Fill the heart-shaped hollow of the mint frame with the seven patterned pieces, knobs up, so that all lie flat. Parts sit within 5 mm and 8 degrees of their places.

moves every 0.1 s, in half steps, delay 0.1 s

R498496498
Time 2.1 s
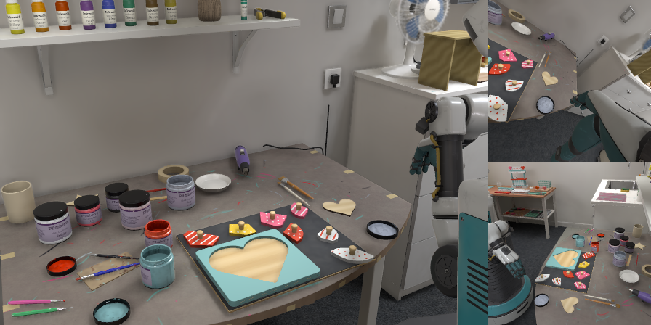C524 R610617494500600500483500599096t515488623i521606624m504606625r487607622l472604602e605629423

B500500502
B502499509
B504498518
B506498527
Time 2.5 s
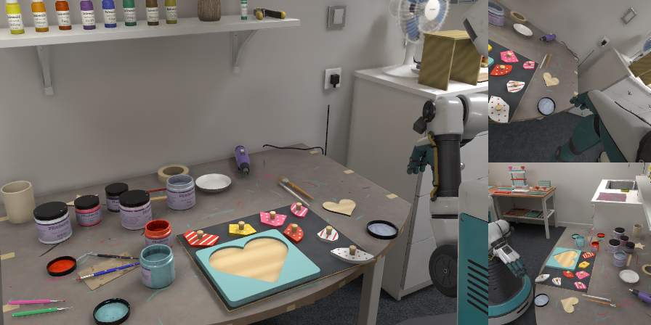C524 R608617494500600500482500598096t515488623i521606624m504606625r487607622l472604602e604629424

B507497536
B509496544
B510496551
B511496558
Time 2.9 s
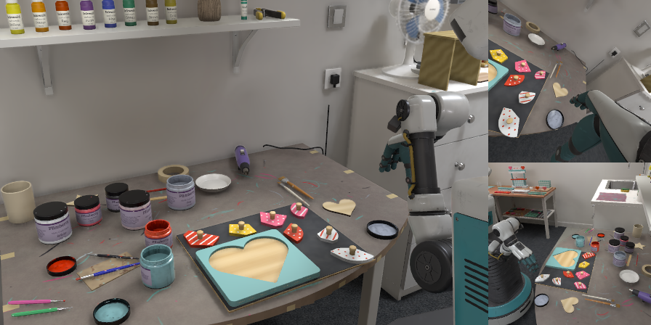C524 R591617499500600500471500596096t515488623i521606624m504606625r487607622l472604602e596629428

B513495565
B514494570
B515494575
B516494579
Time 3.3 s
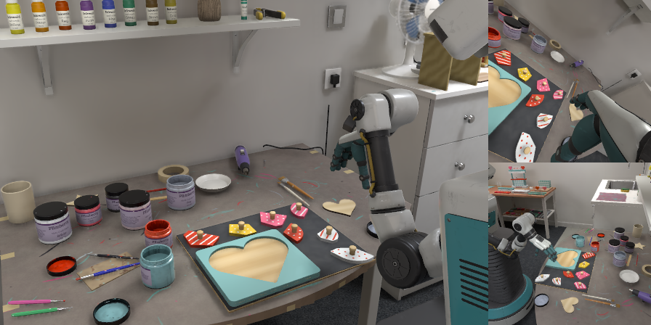C524 R562617501500600500453500588096t515488623i521606624m504606625r487607622l472604602e581629432

B516494581
B517494584
B517493584
B517493584
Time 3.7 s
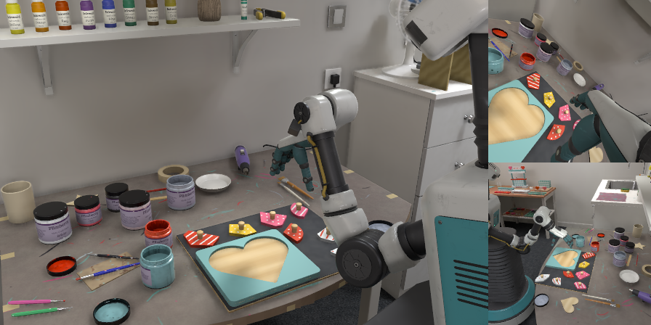C524 R526617495500600500433500574096t515488623i521606624m504606625r487607622l472604602e561629433

B517494583
B516494580
B515494577
B514494572
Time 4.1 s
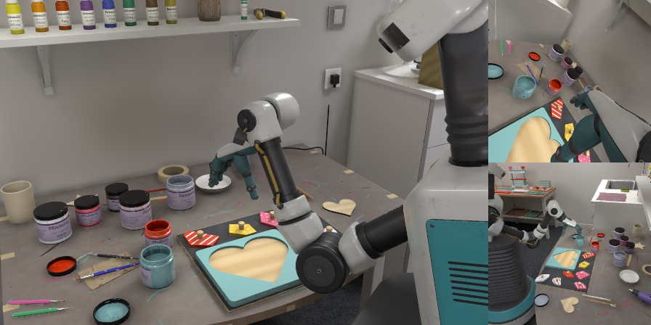C524 R492617482500600500417501556096t515488623i521606624m504606625r487607622l472604602e541629430

R504496498 B514495567
B512495561
B511496554
B509496546
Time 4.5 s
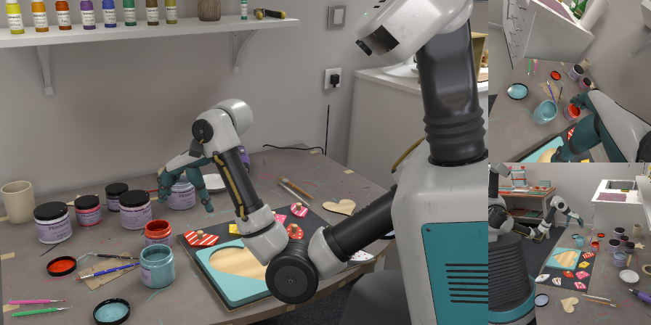C524 R468617465500600500408501539096t515488623i521606624m504606625r487607622l472604602e526629424

B508497539
B506497531
B504498521
B502499512
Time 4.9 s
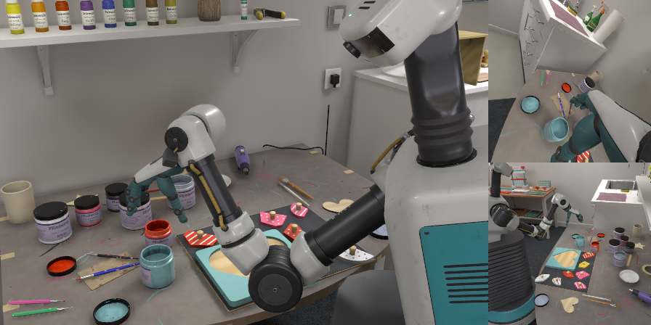C524 R456617454500600500404500529096t515488623i521606624m504606625r487607622l472604602e517629419

hold
hold
hold
hold
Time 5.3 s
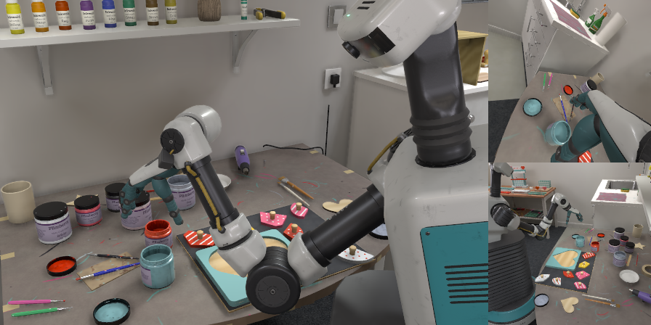C524 R455617453500600500404500527096t515488623i521606624m504606625r487607622l472604602e516629418

hold
R502490498
R502478498e504484501
R502466498500500502500e508468503
R504454498e514456502
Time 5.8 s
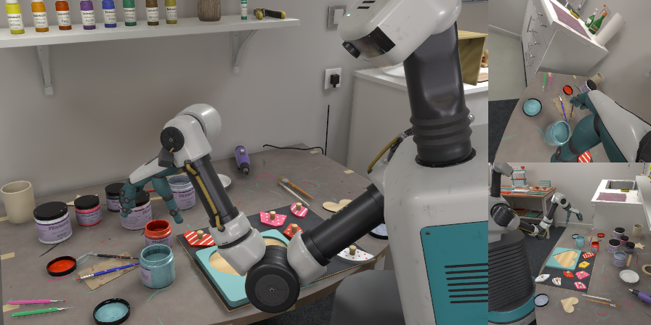C524 R455616453500600500404500527096t515488623i521606624m504606625r487607622l472604602e516628418

R504452498e514450502
R502442498e511442505
R501444496e511444505
R500448498e512446502
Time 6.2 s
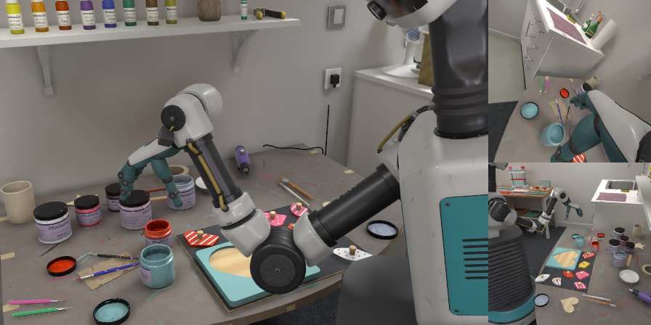C524 R455605453499600500404499527096t515488623i521606624m504606625r487607622l472604602e518617418

R500450498e514448502
R502452498e514450502
R502458498e514452500
R502458498e514452502
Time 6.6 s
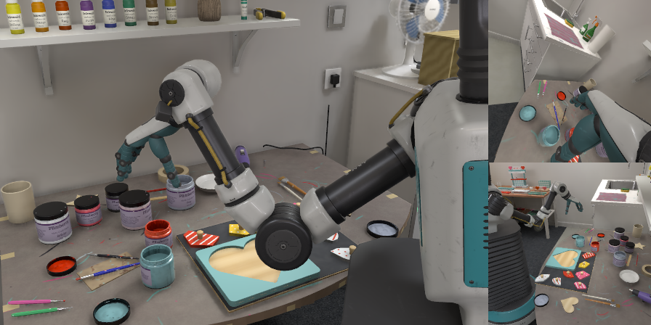C524 R455595453499600500404500527096t515488623i521606624m504606625r487607622l472604602e520606419

R500454498e512450502
R500452498e510450503
R502456498e512452500
R502454498e510450501
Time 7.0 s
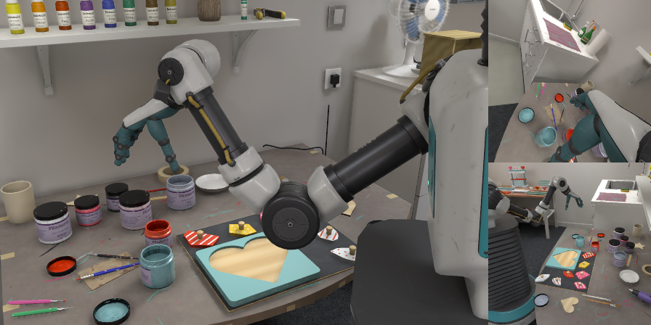C524 R455586453500600500404500527096t515488623i521606624m504606625r487607622l472604602e523596419

R502454498e510450501
R502456498e510452501
R502456498e510452501
R500452498e506450501
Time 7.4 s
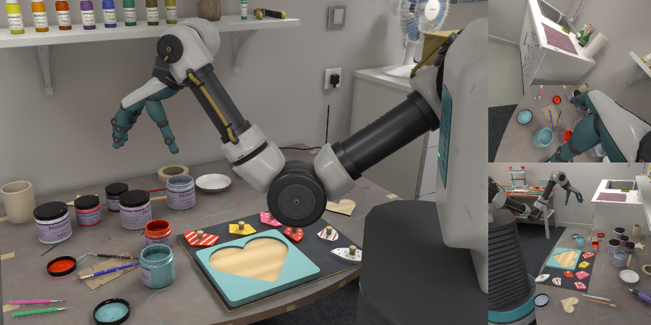C524 R455577453500600500404500527096t515488623i521606624m504606625r487607622l472604602e525585419

R500456498e506452501
R499458496e508454501
R501460496e508454501
R502464498e510456501
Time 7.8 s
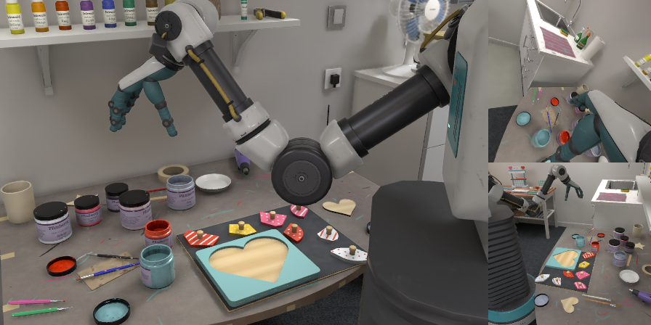C524 R455569453500600500404500527096t515488623i521606624m504606625r487607622l472604602e527575419

R502474498e510466501
Re506480501
R502498498500500498500
hold
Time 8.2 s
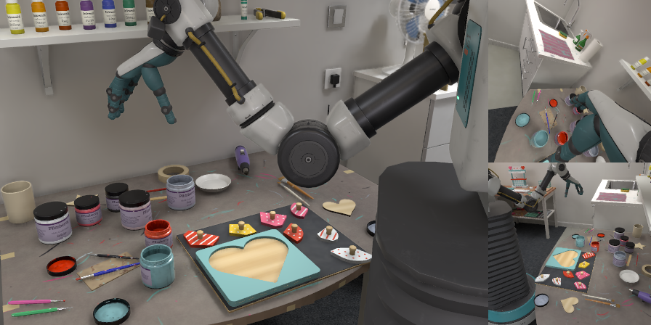C524 R455564453500600500404500527096t515488623i521606624m504606625r487607622l472604602e529569419

hold
hold
hold
hold
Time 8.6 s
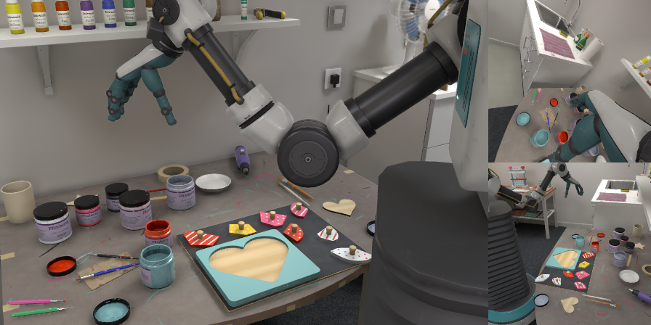C524 R455564453501600499404501527096t515488623i521606624m504606625r487607622l472604602e529569419

Rr500499500
Ri501500500m501500500r500480501l501492504
Ri502500500m502500500r501448487l503463506
Ri502500500r502438457l507439486
Rr502460447l506448460
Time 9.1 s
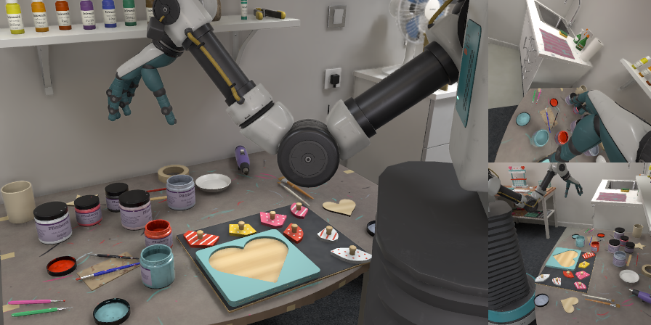C524 R455564453500600499404501527096t515488623i522605624m505606625r488581621l473590608e529569419

Rl504475456
Rr501499488l500497475
Rr500500498l501500492
R502496498t500505501i500493501m500494500r500500497l500500495
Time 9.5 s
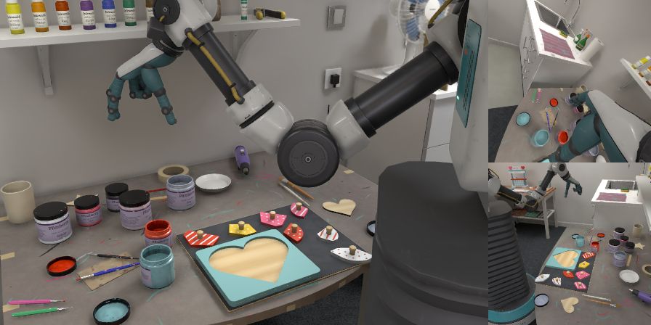C524 R455564453500600499404501527096t515488623i523606624m506606625r490540569l478539565e528569419

R505508505502502502500t500512501i500485501m500488500
R508524513502506502500t500513501i501486501m500488500
R511546527502510500500t500513500i501489500m500488500
R515562538500514500500t500512500i500489500m500488500
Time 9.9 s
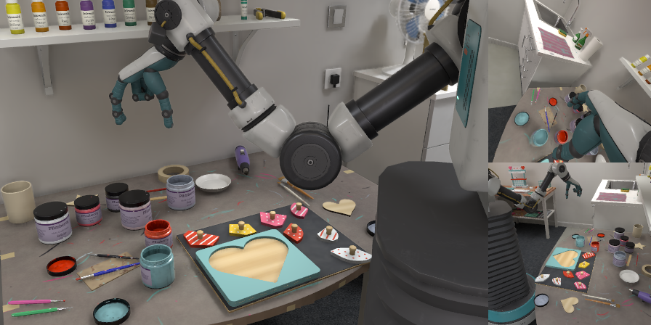C524 R456567454500600500404500529080t515499624i523592626m506596625r490540566l478539560e530570420

R516574544500516500500t500513500i500489500m500488500
R518574544500516502500t500513500i500489500m500488500
R517574542500516502500t500511500i500488500m501488500
R517570542500516500500t500510500i500488500m501488500
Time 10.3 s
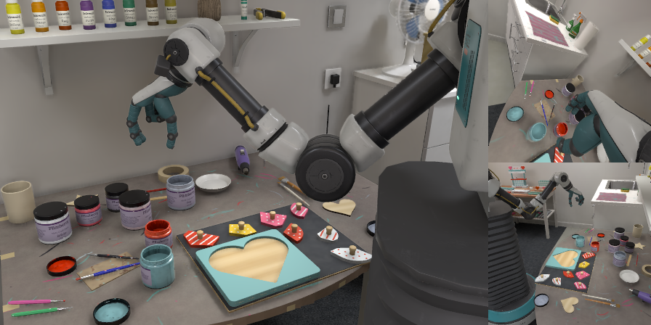C524 R459581463500600500408500539051t515514624i524578626m506581625r490540566l478539560e538578425

R515572542502516500500t500509500i500494500m500493500
R516574544502516500500t500503500i500496500m500495500
R518574544500516500500t500503500m500497500
R518572544500516500500t500502499i500497499m500498499
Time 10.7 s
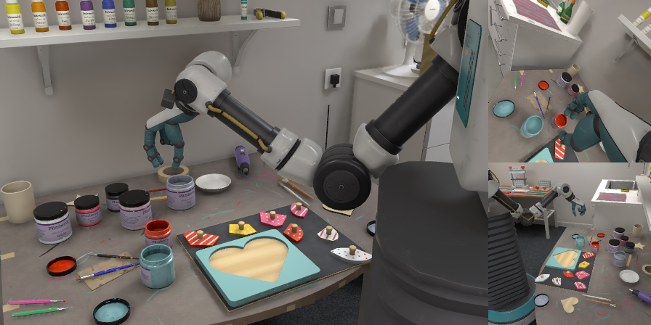C524 R462597473500600500413500549029t515525624i524568626m506569625r490540566l478539560e546584429

R518572544500516502500t501509498i499495499m500495499r500500497l501501498
R515574542502516502500t500501500i500501500m500499500r500500499l501500500
R515572542502516500500r500500501
R515572542500516500500
